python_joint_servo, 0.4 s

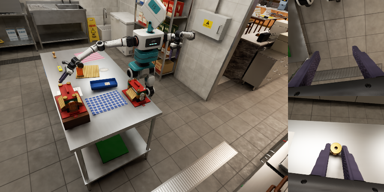R joints 108 113 -129 38 -102 34 38, -16 -982 34, -8 -65 -75, -99 12 0, 27. L joints 108 36 -81 111 111 -103 79, 372 124 266, 0 0 -100, -1 100 0, 80. Torso joints 394. Base. Camera 1503 -1068 1005, -62 47 -63, 54 84 10
right.servo_j([1.890, 1.978, -2.248, 0.657, -1.777, 0.602, 0.656])
right.gripper.move(0.027)
left.servo_j([1.878, 0.629, -1.405, 1.945, 1.942, -1.793, 1.387])
left.gripper.move(0.080)
torso.move(0.394)
base.move(0.000, 0.000, 0.000)

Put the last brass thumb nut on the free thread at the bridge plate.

right.servo_j([1.540, 2.180, -1.866, 1.155, -1.867, 0.661, 0.676])
right.gripper.move(0.017)
left.servo_j([1.876, 0.630, -1.406, 1.947, 1.939, -1.790, 1.388])
torso.move(0.396)
